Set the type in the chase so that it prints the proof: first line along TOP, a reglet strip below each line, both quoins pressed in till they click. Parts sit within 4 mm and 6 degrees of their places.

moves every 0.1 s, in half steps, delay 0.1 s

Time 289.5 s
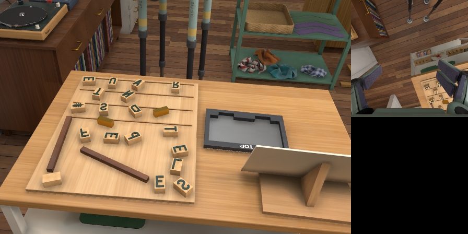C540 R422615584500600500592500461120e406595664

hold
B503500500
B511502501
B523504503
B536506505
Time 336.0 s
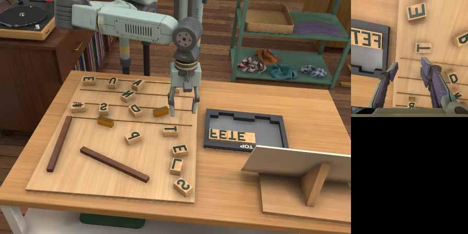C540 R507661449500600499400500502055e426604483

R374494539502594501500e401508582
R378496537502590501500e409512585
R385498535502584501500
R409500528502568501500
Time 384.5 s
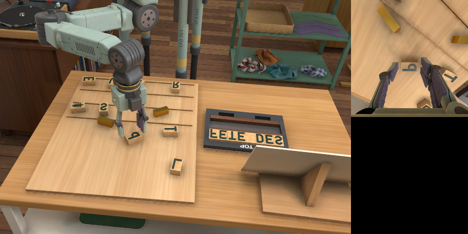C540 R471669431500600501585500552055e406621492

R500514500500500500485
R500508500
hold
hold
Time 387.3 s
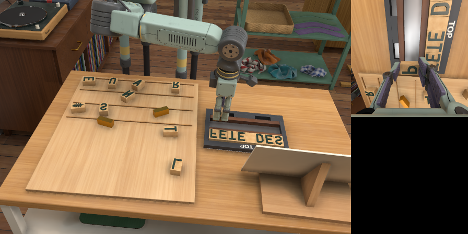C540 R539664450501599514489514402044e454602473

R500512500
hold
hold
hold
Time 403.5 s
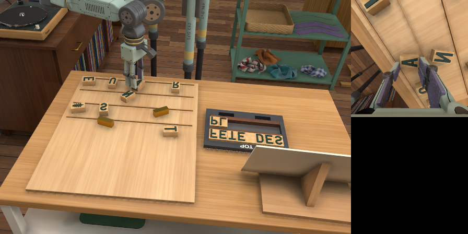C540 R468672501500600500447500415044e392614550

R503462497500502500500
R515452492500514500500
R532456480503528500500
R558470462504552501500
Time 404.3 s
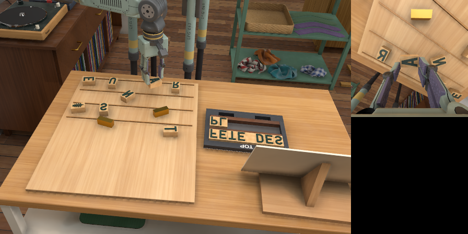C540 R488660489500600504408501462044e405602530

R611494429503602503500e597496396
R611498429503602505500e600506404
R611500429503602505500e606504416
R613504430504604508500e609514422
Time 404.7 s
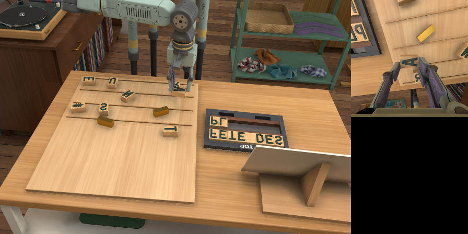C540 R511659474500600508406497533044e425602508

R610506430504602508500e612506437
R611510429504602508500e619498448
R607510430502598510500e620494462
R602508434502594510500
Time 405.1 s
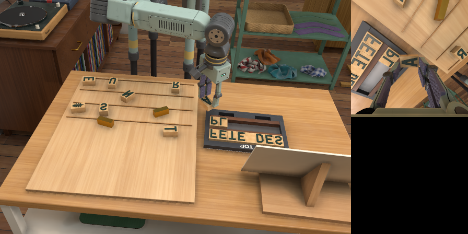C540 R534660460501599512452490587044e449603493

R592510439502586510500
R568508452502564507500
R546508470499544504500
R521512484499524502500
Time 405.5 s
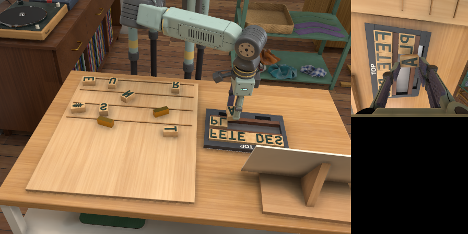C540 R552662449501599515505485599044e473603489

R505518494
R498518499
R497514500
hold
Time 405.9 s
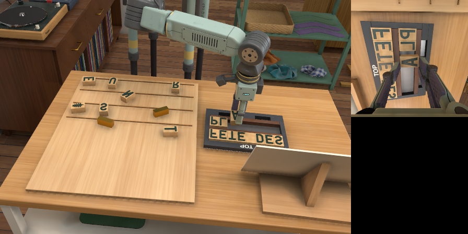C540 R553665448502599514511486598044e476605488

hold
hold
R501500498501500508500
R501502498501498514500
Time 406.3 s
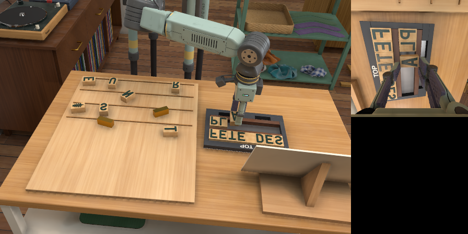C540 R553666448501599514512486598044e476605488

R503512500
R501520498
R497518495
R495510493
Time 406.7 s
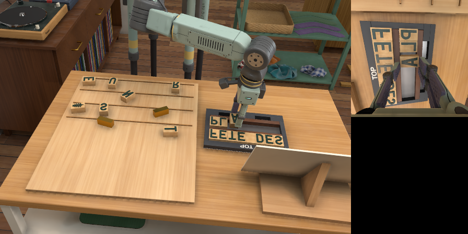C540 R554668448496599515511486598044e480606488

R496506499493502502500
R496508502485500503500
R496512505480500502500
R495516506480500502500
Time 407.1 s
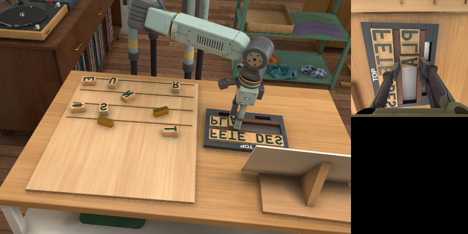C540 R553670448494600508512493599044e479605488

R493516505
R495512503
hold
R497504500
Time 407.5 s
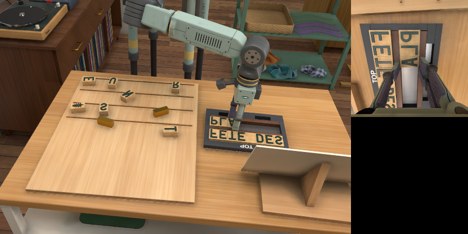C540 R552673449494600501512500599044e475603489

hold
hold
R500500500500500500500
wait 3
R500500500500500500510
R500500500500500500506
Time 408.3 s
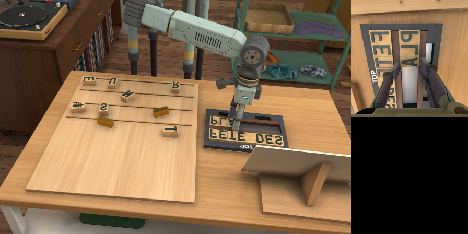C540 R552672449494600501512500599044e475603489

hold
hold
R500496500
R497486500
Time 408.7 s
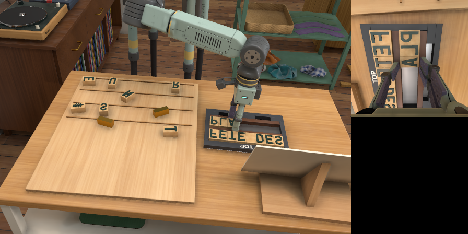C540 R552673449494600501512500599050e475603489

R490474502502494501505
R478460508502482501500
R460456514502466501500
R433470525502444501500e424502507
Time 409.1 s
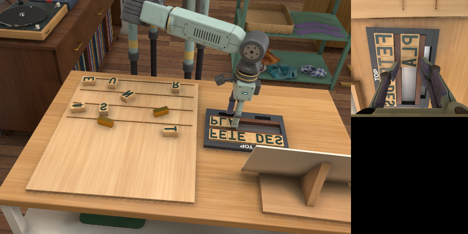C540 R550668449494600501507500600055e473601490

R411486532503424500500e399516509
R397492537503412500500e386512522
R387492542503404500500e380508535
R386494543504402501500e382514542
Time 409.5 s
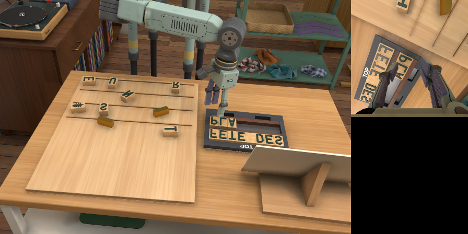C540 R533663455494600498458499591055e454601493

R386496540504402501500
R385498542506400502500
R383498544507400501500
R385496542507402501500e397526573
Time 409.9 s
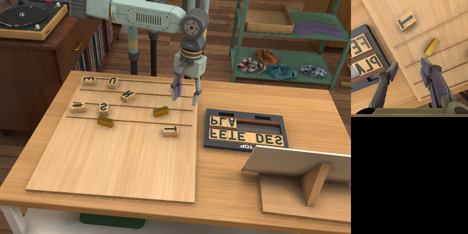C540 R509662464495600496409498541055e429604503

R383494544506400499500e403528583
R385494545506400499500e411538585
R389498543507404498500e423546584
R394500540508410499500e434526588
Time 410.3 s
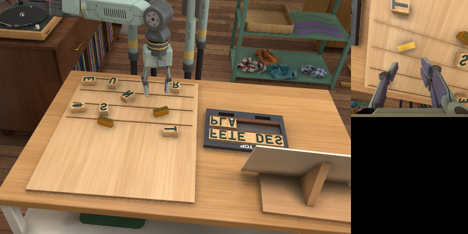C540 R485660473498600496404497472055e409611520

R412500531506426499500e455494582
R436500524504444501500e470494561
R462504515504466501500e483504533
R482514506503482500500
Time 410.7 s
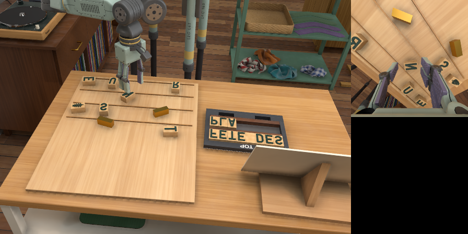C540 R467660480500600499433499426055e398614537

R494518501
R500516500
R500510500
hold
